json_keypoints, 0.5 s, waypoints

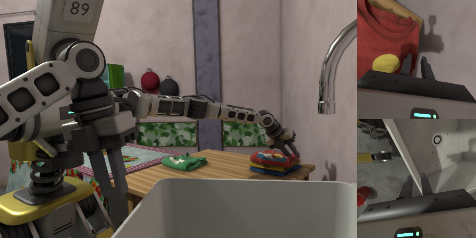R 394 -161 233, 12 12 -99, 97 18 14, 22. L 476 772 80, 42 46 -78, 91 -14 40, 24. Base. Camera 750 -485 400, -56 82 -12, 83 55 -5
{"right": {"points": [379.6, -175.1, 351.6, 373.8, -164.9, 230.4, 414.5, -157.5, 236.3]}, "left": {"points": [425.9, 716.2, 173.9, 496.0, 768.8, 89.0, 456.1, 774.8, 71.2]}, "base": [0.0, 0.0, 0.000]}

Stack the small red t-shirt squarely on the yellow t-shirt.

{"right": {"points": [379.5, -175.2, 351.6, 373.7, -165.0, 230.4, 414.5, -157.5, 236.3]}, "left": {"points": [426.2, 709.8, 216.9, 495.7, 761.8, 129.7, 445.4, 769.2, 110.9]}}
